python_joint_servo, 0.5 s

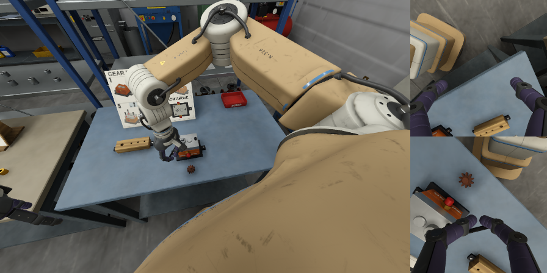R joints 102 12 -112 101 -69 8 79, 354 -135 125, -2 0 -100, -17 99 0, 3, tips 0 -11 146, 0 9 147. L joints 114 29 -116 101 -71 17 11, 399 234 193, 1 -2 -100, 86 50 0, 97, tips 0 57 146, 0 -56 146. Torso joints 596. Base. Head -41 52. Camera 66 -51 599, 46 -40 -79, -66 -75 0
right.servo_j([1.782, 0.210, -1.958, 1.769, -1.202, 0.148, 1.374])
right.gripper.move(0.003)
right.move_thumb(0.000, -0.011, 0.146)
right.move_index(0.000, 0.009, 0.147)
left.servo_j([1.985, 0.499, -2.025, 1.764, -1.234, 0.299, 0.196])
left.gripper.move(0.097)
left.move_thumb(0.000, 0.057, 0.146)
left.move_index(0.000, -0.056, 0.146)
torso.move(0.596)
base.move(0.000, 0.000, 0.000)
head.move(-0.720, 0.910)

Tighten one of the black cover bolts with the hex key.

right.servo_j([1.768, 0.221, -1.930, 1.781, -1.228, 0.133, 1.344])
right.gripper.move(0.016)
right.move_thumb(0.000, -0.010, 0.146)
right.move_index(0.000, 0.022, 0.151)
left.servo_j([1.988, 0.502, -2.023, 1.771, -1.235, 0.299, 0.199])
head.move(-0.719, 0.910)
